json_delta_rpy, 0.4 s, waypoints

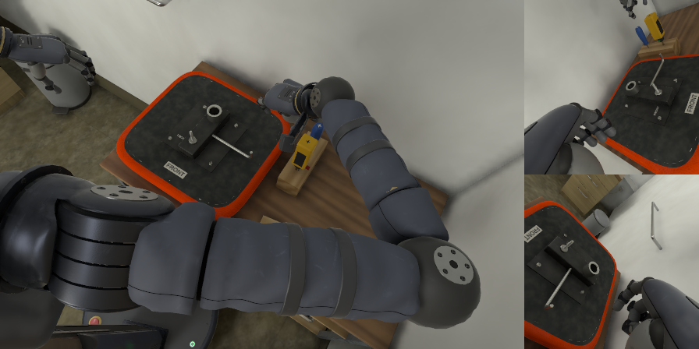R 460 -357 291, 21 -11 -97, 47 88 0, 41, tips 15 8 117, 15 85 118, 7 44 74, -10 41 66, -21 39 60. L 440 131 300, 6 -9 -99, -54 84 -10, 61, tips 15 -9 125, 21 -85 126, 4 -85 125, -12 -86 122, -27 -88 109. Base. Camera 22 -361 902, 43 3 -90, 19 -98 6

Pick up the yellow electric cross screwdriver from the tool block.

{"right": {"position": {"x": -2.9, "y": -78.6, "z": -27.9}, "rotation": {"roll": -0.8, "pitch": -1.2, "yaw": 6.4}, "thumb": {"thumb_x": -0.1, "thumb_y": -0.1, "thumb_z": 0.0}, "middle": {"middle_x": 0.0, "middle_y": 0.0, "middle_z": 0.1}, "little": {"little_x": 0.2, "little_y": 0.0, "little_z": 0.2}}, "left": {"position": {"x": 0.3, "y": 0.2, "z": -0.1}, "thumb": {"thumb_x": 0.1, "thumb_y": 0.3, "thumb_z": 0.0}, "index": {"index_x": 0.0, "index_y": -0.8, "index_z": 0.0}, "middle": {"middle_x": 0.0, "middle_y": 0.1, "middle_z": 0.0}, "ring": {"ring_x": 0.0, "ring_y": 0.2, "ring_z": 0.0}, "little": {"little_x": 0.0, "little_y": 0.2, "little_z": 0.0}}}
